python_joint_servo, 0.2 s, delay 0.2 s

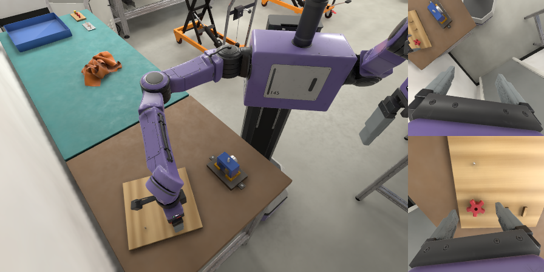R joints 90 58 85 80 -57 -102 -69, 569 -385 61, 0 0 -100, -85 -52 0, 86. L joints 144 -9 29 32 48 -147 84, 530 63 460, 0 0 -100, 0 100 0, 94. Torso joints 735. Base. Camera 825 -265 787, -63 -6 -78, -10 100 1
right.servo_j([1.576, 1.019, 1.475, 1.389, -0.999, -1.782, -1.199])
right.gripper.move(0.086)
left.servo_j([2.517, -0.162, 0.514, 0.557, 0.842, -2.559, 1.469])
left.gripper.move(0.094)
torso.move(0.735)
base.move(0.000, 0.000, 0.000)

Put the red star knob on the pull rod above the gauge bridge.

right.servo_j([1.529, 1.005, 1.453, 1.370, -1.048, -1.696, -1.241])
right.gripper.move(0.060)
left.servo_j([2.520, -0.161, 0.514, 0.562, 0.839, -2.555, 1.466])
